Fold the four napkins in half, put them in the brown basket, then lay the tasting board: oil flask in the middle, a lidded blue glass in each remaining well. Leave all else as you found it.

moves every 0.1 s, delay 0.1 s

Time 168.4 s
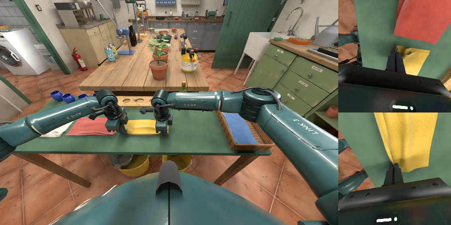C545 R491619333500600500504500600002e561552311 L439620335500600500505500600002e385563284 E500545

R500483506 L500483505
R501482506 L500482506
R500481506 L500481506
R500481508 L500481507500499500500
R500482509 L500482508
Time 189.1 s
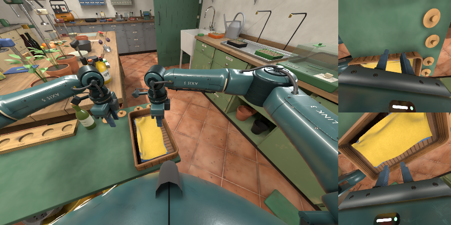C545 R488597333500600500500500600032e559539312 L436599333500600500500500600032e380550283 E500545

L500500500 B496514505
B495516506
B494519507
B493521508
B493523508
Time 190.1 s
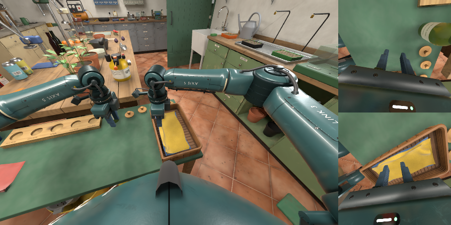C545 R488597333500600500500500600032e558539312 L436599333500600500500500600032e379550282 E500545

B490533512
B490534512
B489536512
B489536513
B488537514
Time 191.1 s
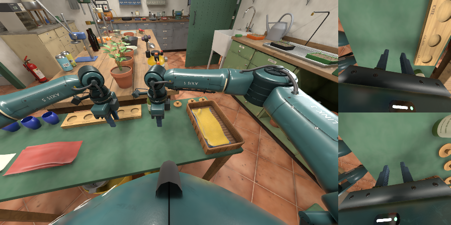C545 R488597333500600500500500600032e560539312 L436599333500600500500500600032e381550283 E500545

B487540514
B487539514
B488539514
B489538514
B489538513
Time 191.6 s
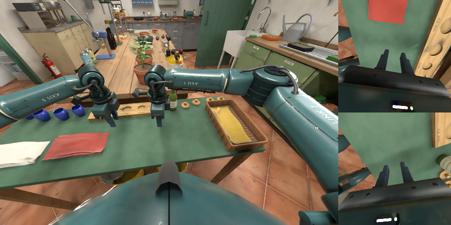C545 R488597333500600500500500600032e557539312 L436599333500600500500500600032e378550282 E500545

B488536513
B488536513
B489535513
B490534512
B490532511
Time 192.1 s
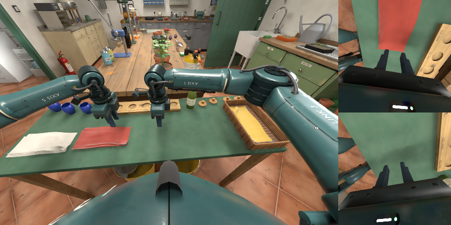C545 R488597333500600500500500600032e560539312 L437599333500600500500500600032e381550283 E500545

B491530511
B491529511
B491528510
B492526509
B493524508
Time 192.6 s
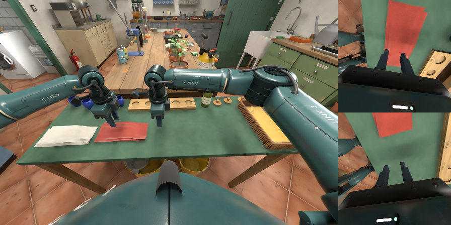C545 R488597333500600500500500600032e558539312 L437599333500600500500500600032e379550282 E500545

B494521508
B494520507
B494518506
B495515505
B496513505
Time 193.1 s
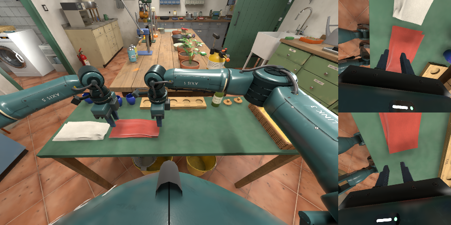C545 R488597333500600500500500600032e559539312 L437599333500600500500500600032e380550283 E500545

B497510504
B498508503
B498506502
B499504501
hold
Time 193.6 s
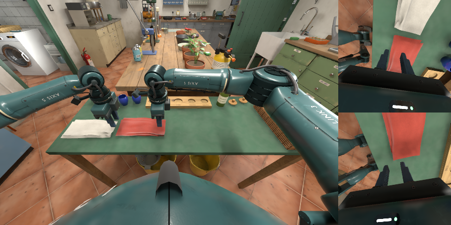C545 R488597333500600500500500600032e560539312 L437599333500600500500500600032e381550283 E500545

hold
hold
hold
R500503500 L500503500
R500507500 L500507500
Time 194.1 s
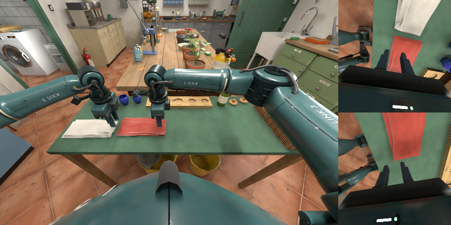C545 R488597333500600500500500600032e560539312 L436599333500600500500500600032e381551283 E500545

R499513499 L499513499
R499516498 L498516499
R499518499 L498518499
R499519499 L499518499
R499519499 L499518500
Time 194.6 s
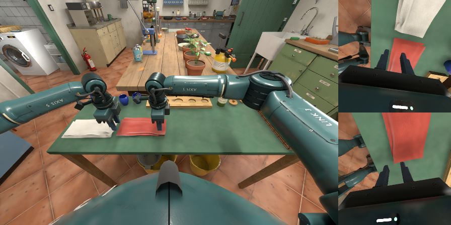C545 R487605332500600500500500600032e559544312 L436607332500600500500500600032e380554282 E500545

R500518498 L499518499
R500518498500501500500 L499518499
R499517499 L499517499500501500500
R499513500 L499513500
R500509500 L499509500
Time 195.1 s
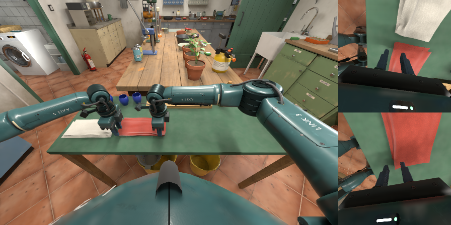C545 R487615331500600500501500600032e558549312 L435616332500600500501500600032e381557281 E500545

hold
hold
L500500500
R500500500
hold
R500503500 L500503500
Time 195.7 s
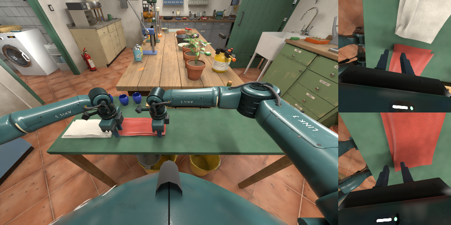C545 R487617331500600500501500600032e558549312 L435618332500600500501500600032e381557281 E500545

R500507501 L500506500
R500510501 L500510500
R500510500 L500511500
R500507500 L501508500
R500505500 L501504500
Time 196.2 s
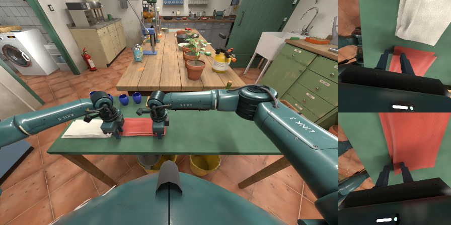C545 R487621332500600500501500600032e558552311 L435622332500600500501500600032e381559281 E500545

R500503500 L500502500
R500503500 L499503500
R500503500 L499503500
R500503500 L500503500
hold
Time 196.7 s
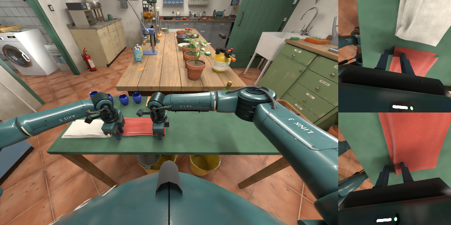C545 R487622332500600500501500600032e558552311 L435623332500600500501500600032e381560281 E500545

R500503500
hold
R500503500500500500496 L500503500499500500496
R500503501
R500502501499500500495 L500503501499500499495
R500502502 L500503501
R500503502499500500496 L499503501499500500496
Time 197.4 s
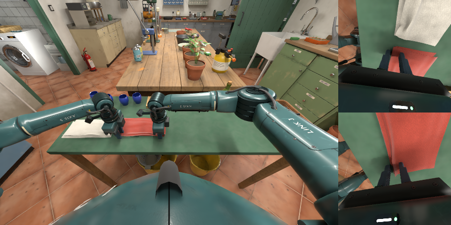C545 R487622333500600500501500600024e557552311 L435623333500600500501500600024e381560281 E500545

R500503502 L499503502
R500502501500500500494 L500503502500500500493
R500502502 L500503503
R500503502500500500496 L500503502499500500497
R500503503
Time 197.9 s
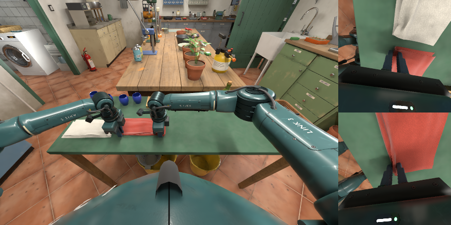C545 R487622334500600501501499600011e557552311 L435623334500600501501499600011e382560282 E500545

R500503503499500500495 L500503502499500500495
R500503504500500500495 L500502503500500500495
R500503504500500500500 L500503504
R500503504 L500503504
R500503504 L500503504
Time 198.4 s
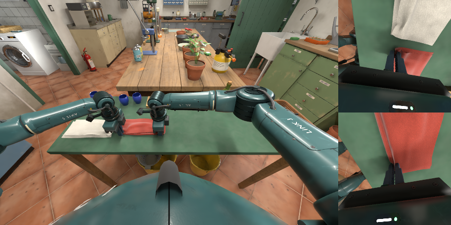C545 R487622335500600500501500600004e556552312 L435623335500600500501500600006e382560283 E500545

L499502503500500500490
R501502503
L499503502
R501503502
hold
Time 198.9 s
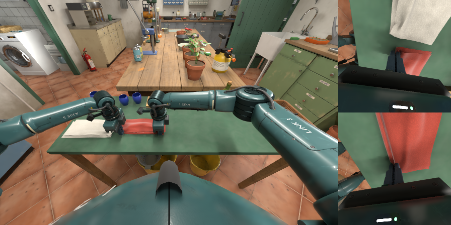C545 R487622335500600500501500600003e556552312 L435623335500600500501500600002e383560283 E500545

hold
L499502501
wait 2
R501501502 L499501502
R501499503 L499499502
R501495503 L499494503
R501490503 L499490503
R501486504 L500487504
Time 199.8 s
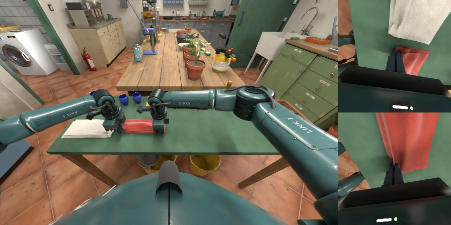C545 R487619336500600500501500600003e557551312 L435620336500600500501500600002e383559283 E500545

R501485505 L500485505
R500483506 L499483505
R500481506 L499481505
R500481505 L500481506
R500482506 L500482506
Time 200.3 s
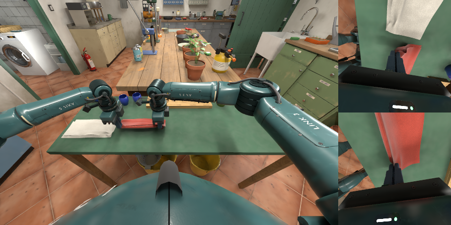C545 R487610339500600500501500600003e557546312 L435611339500600500501500600002e383556285 E500545

R500483506 L500482506
R500482506 L500482506
R501482507 L500483507
R501483506500500499500 L500484507
R500484506 L500484506
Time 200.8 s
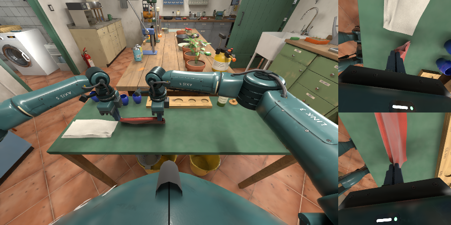C545 R487600342500600500501500600003e556541312 L435602343500600500501500600002e385553288 E500545

R500484506 L499483506
R500483506 L500483506
R500482506 L500482506500499500500
R500482505 L500482505
R500482504 L499482504500500500500
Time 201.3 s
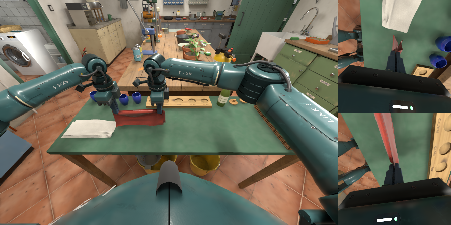C545 R487591346500600500501500600003e554536312 L436592346500600500500500600002e387549290 E500545

R501482504 L500482504
R501482504 L500481504
R500482504 L500482504
R500483503 L499484503
R500485502 L499486502e501489502
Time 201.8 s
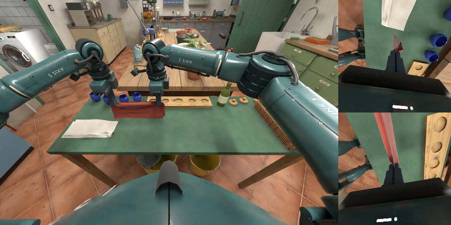C545 R487581347500600500501500600003e553531312 L435582348500600500500500600002e388545292 E500545

R500489502 L500488501e500488501
R500493502 L500492501e500489501
R500495501 L500496501e500494500
Le499496499
hold
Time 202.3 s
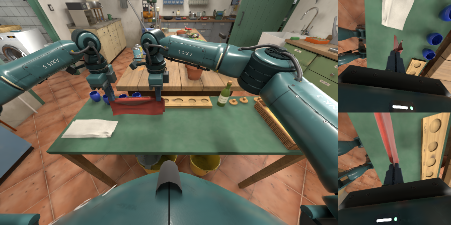C545 R487577348500600500501500600003e552529312 L436578348500600500500500600002e388541293 E500545

hold
hold
hold
hold
hold
L499500500 B500499500
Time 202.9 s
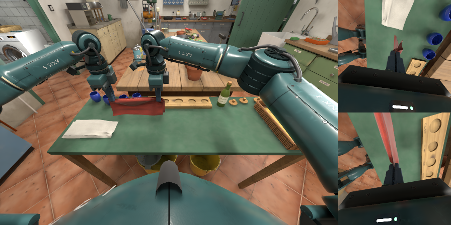C545 R487577348500600500501500600003e552530312 L436578348500600500500500600002e388541293 E500545

B501496499
B502494498
B503492497
L500500500 B503489496
B503486495
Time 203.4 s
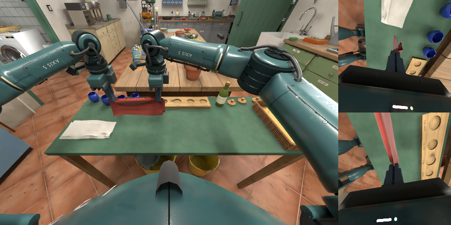C545 R487577348500600500501500600003e552530312 L435578348501600500500500600002e388541292 E500545

B504484494
B505483494
B505481493
B506478492
B506475491
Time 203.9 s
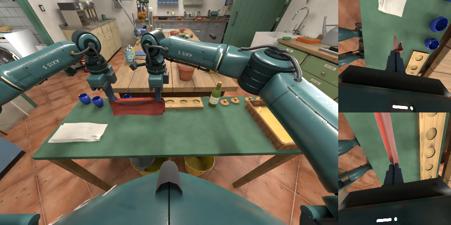C545 R487577348500600500501500600003e554530312 L436578348500600500500500600002e390540293 E500545

B507474491
B507473491
B508471490
B508469489
B509467488
